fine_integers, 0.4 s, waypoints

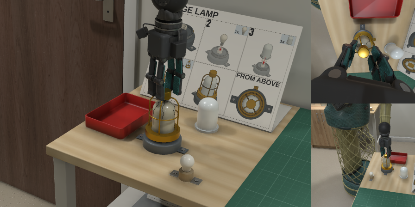R 640 -357 161, 0 0 -100, 100 1 0, 42. Camera -117 -1219 678, 58 69 -44, 78 -63 5
63962,-35727,16072,22084,22300,36,4174

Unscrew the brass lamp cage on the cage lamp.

64038,-35717,16027,28504,13142,31,4176
